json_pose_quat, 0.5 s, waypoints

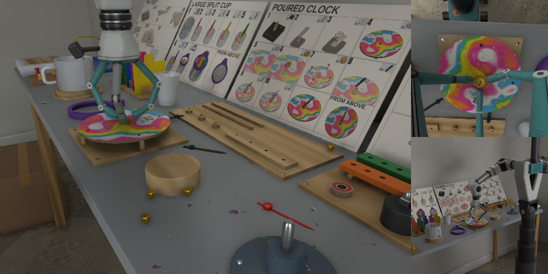R 423 121 21, -1 0 -100, 50 87 -1, 31, tips 0 -22 168, 19 11 168, -19 11 167. Camera 179 -519 284, 53 75 -39, 82 -58 0
{"arm": {"position": [0.423, 0.121, 0.021], "rotation": [0.002, -0.258, -0.966, 0.003], "gripper": 0.031, "thumb": [0.000, -0.022, 0.168], "index": [0.019, 0.011, 0.168], "middle": [-0.019, 0.011, 0.167]}}

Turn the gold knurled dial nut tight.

{"arm": {"position": [0.422, 0.121, 0.015], "thumb": [0.000, -0.022, 0.167], "middle": [-0.019, 0.011, 0.168]}}
